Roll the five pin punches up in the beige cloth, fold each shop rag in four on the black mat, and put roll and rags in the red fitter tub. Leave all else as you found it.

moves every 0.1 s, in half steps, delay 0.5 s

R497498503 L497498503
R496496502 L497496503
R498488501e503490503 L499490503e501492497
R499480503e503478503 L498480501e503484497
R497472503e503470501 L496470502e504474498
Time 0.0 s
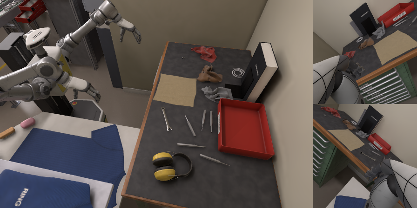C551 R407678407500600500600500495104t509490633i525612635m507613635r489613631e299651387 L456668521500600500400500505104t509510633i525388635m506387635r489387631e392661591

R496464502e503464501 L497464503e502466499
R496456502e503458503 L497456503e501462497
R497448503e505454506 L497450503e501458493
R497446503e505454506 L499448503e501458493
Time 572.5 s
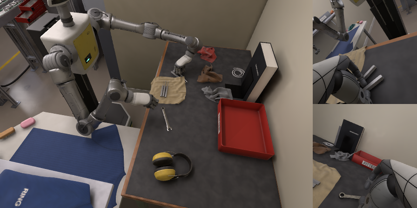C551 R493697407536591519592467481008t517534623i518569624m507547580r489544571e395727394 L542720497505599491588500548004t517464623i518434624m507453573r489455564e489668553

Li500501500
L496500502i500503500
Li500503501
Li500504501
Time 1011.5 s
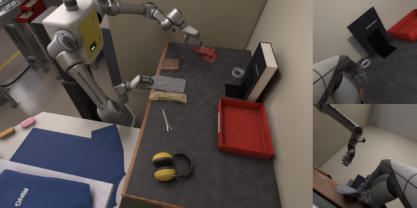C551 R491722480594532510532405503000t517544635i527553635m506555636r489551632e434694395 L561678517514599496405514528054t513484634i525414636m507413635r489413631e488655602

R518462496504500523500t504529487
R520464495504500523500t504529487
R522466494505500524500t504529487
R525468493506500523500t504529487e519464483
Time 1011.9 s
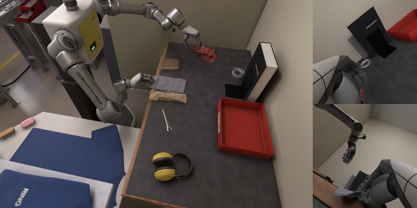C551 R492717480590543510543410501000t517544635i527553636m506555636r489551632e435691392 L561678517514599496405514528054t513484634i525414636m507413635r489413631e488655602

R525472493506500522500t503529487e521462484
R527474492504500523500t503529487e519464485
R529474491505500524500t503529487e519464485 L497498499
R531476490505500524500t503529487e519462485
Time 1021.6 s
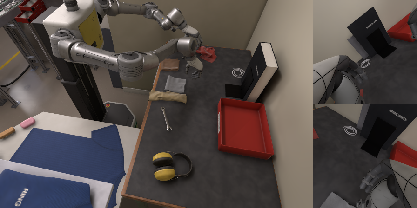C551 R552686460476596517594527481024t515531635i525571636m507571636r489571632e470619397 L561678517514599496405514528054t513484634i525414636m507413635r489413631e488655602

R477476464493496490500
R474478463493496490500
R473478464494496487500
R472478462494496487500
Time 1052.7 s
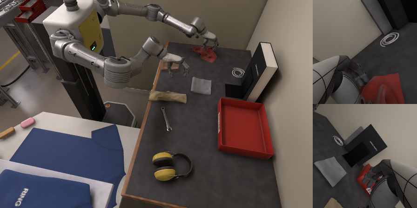C551 R532678449523593473597475497055t513516633i525586636m507586635r489586632e460615383 L603706552511599504401511511042t514478634i525420636m507420635r489419631e492654593

L489504501498486501500
L491516500499488503500
L492528502499490503500
L494532501498492501500
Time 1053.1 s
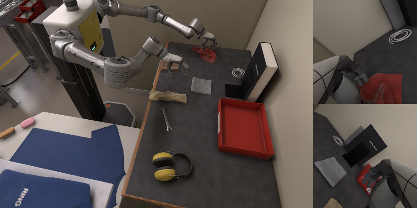C551 R532678449523593473597475497055t513516633i525586636m507586635r489586632e460615383 L600706552509600503401509489042t514478634i525420636m507420635r489419631e492657592

L494528501498494501500
L496520500500494500500
L496514500500496500500
hold
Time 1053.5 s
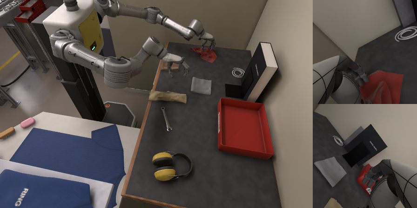C551 R532678449523593473597475497055t513516633i525586636m507586635r489586632e460615383 L599709552508600502402508480042t514478634i525420636m507420635r489419631e491659591

hold
L497498499
hold
hold
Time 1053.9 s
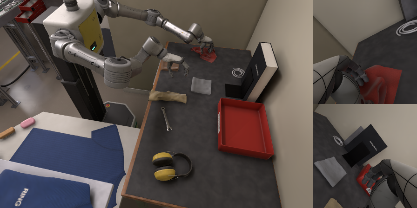C551 R532678449523593473597475497055t513516633i525586636m507586635r489586632e460615383 L599715553507600502403507475042t514478634i525420636m507420635r489419631e491662589

hold
L497500499t500499500i500501500r500503500
L497502499t500493499i500504499m500502500r500506500
L496504500t501485497i499508498m500504499r500506500
L496504500t502478495i499512498m500506499
L497502499t501480495i499511498m500506499r500503500
L497502499t500487496i500509498m500506499r500504500
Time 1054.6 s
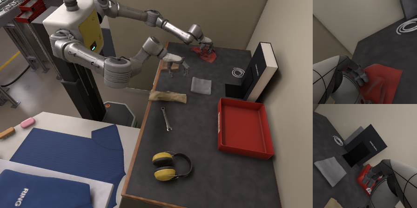C551 R532678449523593473597475497055t513516633i525586636m507586635r489586632e460615383 L599716552507600501403507475041t514478634i525421636m507420635r489421631e491662588

Lt499493498i500506499m500506499r500505500
Lt498500501i500502500m500504500r500505500
Lt498501502i500501501r500504500
Lt498501501m500502500r500504500
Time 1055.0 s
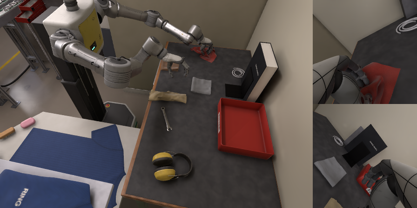C551 R532678449523593473597475497055t513516633i525586636m507586635r489586632e460615383 L598717552507600501403507475013t517459630i524432633m507426634r489426631e491663588

Lt499498500i500503500m500503500r500504500
Lt499498500m500503500
Lt499495499i500504499m500504500r500503500
Lt500491497i499506498m500505499
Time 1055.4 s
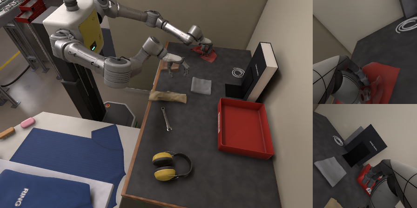C551 R532678448523593473597475497055t513516633i525586636m507586635r489586632e460615383 L598717552507600501403507475005t518455630i524436633m506431634r489431631e491663588

Lt500492498r500503500
Lt499494498i499505499
Lt500492497i500506499m500504499r500502500
Lt500490496i499508498m500505499r500502500
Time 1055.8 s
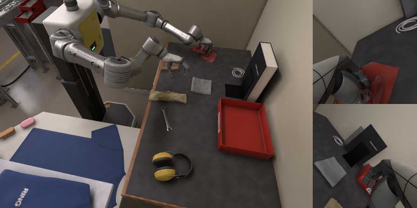C551 R532678448523593473597475497055t513516633i525586636m507586635r489586632e460615383 L598717552507600501403507475001t518454631i524438633m506434634r489435631e491663588

Lt500489495i499509497r500502500
Lt500488496m500504499r500502500
Lt500488496i499509497r500502500
Lt500488496m500504499
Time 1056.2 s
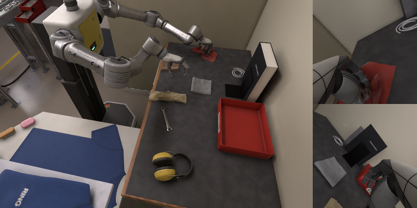C551 R532678448523593473597475497055t513516633i525586636m507586635r489586632e460615383 L598717552507600501403507475000t518453631i524439634m506436634r489438632e491663588

Lt500488495i499511497r500502500
Lt500487495i498512496m500504499r500502499
Lt501487495r500503499
Lt501486494m499504498
Lt501486494i498512495m499505498
Lt501486494
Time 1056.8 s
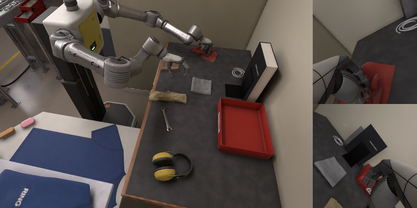C551 R532678448523593473597475497055t513516633i525586636m507586635r489586632e460615383 L598717552507600501403507475000t518452632i524439635m507440634r489441631e491663588

Lt501486494
Lt501486494
Lt501486494r500501500
Lt501486494
Lt501486494
Lt501486494
Lt501486494
Lt501486494
L496494500t501486494
L496490500t501486494
L496486500t501486494
L496480500t501486494
L496474500t501486494
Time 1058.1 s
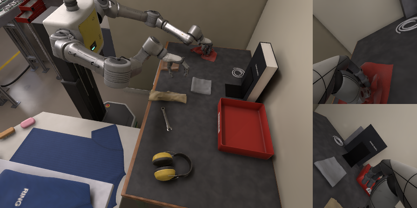C551 R532678448523593473597475497055t513516633i525586636m507586635r489586632e460615383 L598717552507600501403507475000t518452632i524439635m506440634r489443631e491663588

L496470500t501486494e508484498
L496468500t501486494e509480500
L496468500t501486494
L495472498t501486494
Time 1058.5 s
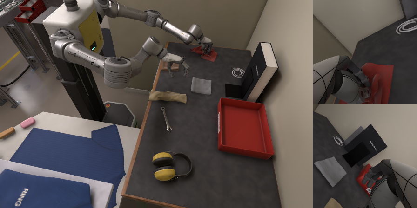C551 R532678449523593473597475497055t513516633i525586636m507586635r489586632e460615383 L598715553507600502403507475000t518452632i524439635m506441634r489443631e491662589

L496472500t501486494
L495474502t501486494
L496476500t501486494
L497482499t501486494
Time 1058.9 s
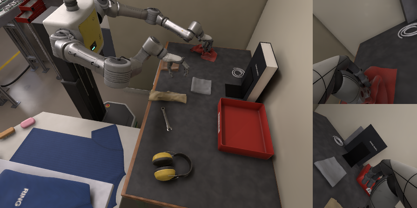C551 R532678449523593473597475497055t513516633i525586636m507586635r489586632e460615383 L598709553507600502403507475000t518452632i524439635m506441634r489443631e491659591

L497486499t501486494
Lt501486494
Lt501486494
Lt501486494
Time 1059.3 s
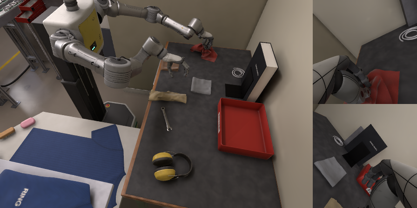C551 R532678449523593473597475497055t513516633i525586636m507586635r489586632e460615383 L597704553507600501403507475000t518452632i524439635m506441634r489443631e492657593

Lt501486494
Lt501486494
Lt501486494
Lt501486494
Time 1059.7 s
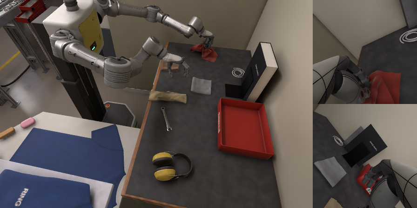C551 R532678449523593473597475497055t513516633i525586636m507586635r489586632e460615383 L597702553507600501403507475000t518452632i524439635m506441634r489443631e492656593

L496496500t501486494
L496488500t501486494
L496476500501502497500t501486494
L497464497501504497500t501486494
L495456498501504497500t501486494
L493446499501504497500t501486494
L493438499501506497500t501486494
L492434497500506496500t501486494e505466511
L490434498502506495500t501486494e504470509
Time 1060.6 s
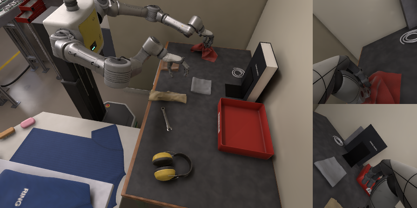C551 R532678449523593473597475497055t513516633i525586636m507586635r489586632e460615383 L597699553508600502403508476000t518452632i524439635m506441634r489443631e492655594

L490436498501506497500t501486494e504474505
L491438495501506497500t501486494e505474502
L490438493500508496500t501486494e504474505
L489436494498508496500t501486494
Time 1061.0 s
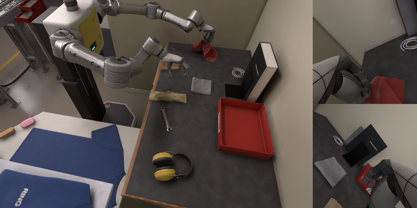C551 R532678449523593473597475497055t513516633i525586636m507586635r489586632e460615383 L596688552510599502403511480000t518452632i524439635m506441634r489443631e492649598

L484434490497508497500t501486494
L483430486497508497500t501486494
L482432480499508498500t501486494
L480432476497508499500t501486494
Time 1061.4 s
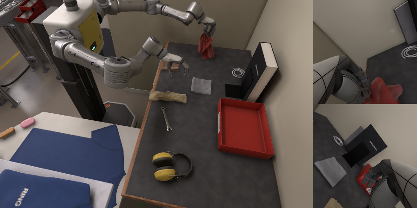C551 R532678449523593473597475497055t513516633i525586636m507586635r489586632e460615383 L595674552514599502402514484000t518452632i524439635m506441634r489443631e492643601

L479436474497510499500t501486494
L479442472497510499500t501486494
L478448471497510499500t501486494e506474493
L475458470497512499500t501486494
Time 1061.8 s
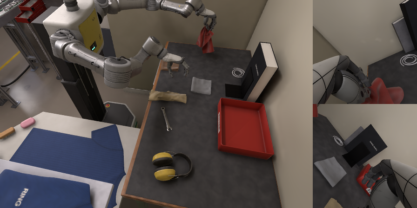C551 R532678449523593473597475497055t513516633i525586636m507586635r489586632e460615383 L592660549516599500402516490000t518452632i524439635m506441634r489443631e492638602

L477466469497512499500t501486494
L478476466496510502500t501486494
L476478462496510502500t501486494
L475478459498512501500t501486494
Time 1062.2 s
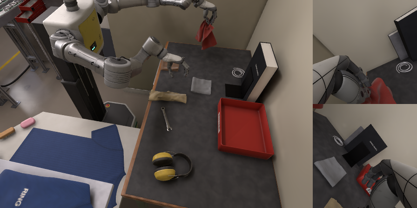C551 R532678449523593473597475497055t513516633i525586636m507586635r489586632e460615383 L589647544517598496402517497000t518452632i524439635m506441634r489443631e493632602

L476478456498512501500t501486494
L475480454498512501500t501486494
L473482451498512501500t501486494
L471484447499512503500t501486494
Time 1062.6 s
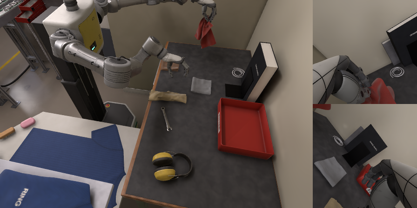C551 R532678449523593473597475497055t513516633i525586636m507586635r489586632e460615383 L584641537517598493402517504000t518452632i524439635m506441634r489443631e493630601

L472484444499512503500t501486494
L471486441501512502500t501486494
L470488439501514502500t501486494e511490471
L469488437498514501500t501486494
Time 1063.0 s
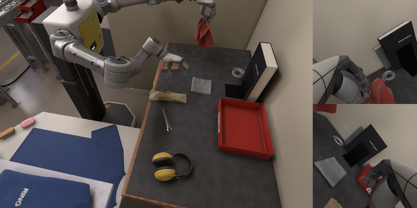C551 R532678449523593473597475497055t513516633i525586636m507586635r489586632e460615383 L578637525516598490402517514000t518452632i524439635m506441634r489443631e495629598

L468490435498512501500t501486494
L468492435499512503500t501486494
L471492441499510503500t501486494
L476496452498508501500t501486494
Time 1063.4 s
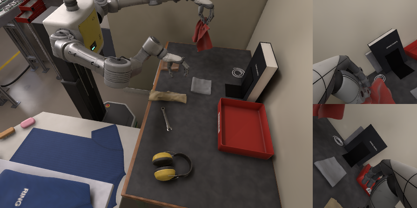C551 R532678448523593473597475497055t513516633i525586636m507586635r489586632e460615383 L573635514513599489404515522000t518452632i524439635m506441634r489443631e497627592

L481498463500506500500t501486494
L487496475500504500500t501486494
L492496488t501486494
Lt501486494
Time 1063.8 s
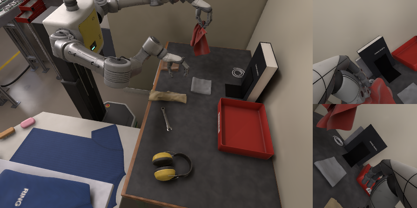C551 R532678448523593473597475497055t513516633i525586636m507586635r489586632e460615383 L567633501511599487406514531000t518452632i524439635m506441634r489443631e500626585

Lt501486494
Lt501486494
Lt501486494
Lt501486494
